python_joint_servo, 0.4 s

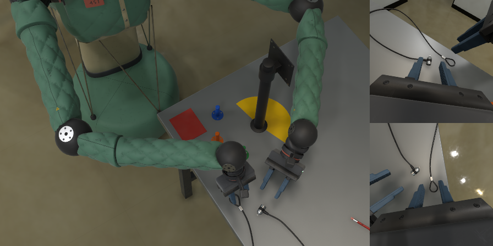R joints 80 6 -71 68 -118 91 -132, 961 146 100, 27 4 -96, 15 -99 0, 35. L joints 75 48 -73 84 -75 48 -34, 978 246 90, 41 -66 -63, -85 -53 0, 42. Torso joints 544. Camera 1498 -179 1842, -43 14 -89, 38 92 -4
right.servo_j([1.403, 0.107, -1.246, 1.185, -2.064, 1.595, -2.297])
right.gripper.move(0.035)
left.servo_j([1.305, 0.846, -1.278, 1.462, -1.316, 0.839, -0.586])
left.gripper.move(0.042)
torso.move(0.544)

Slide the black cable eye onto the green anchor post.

right.servo_j([1.376, 0.105, -1.267, 1.163, -2.085, 1.551, -2.305])
left.servo_j([1.284, 0.801, -1.310, 1.423, -1.337, 0.791, -0.591])
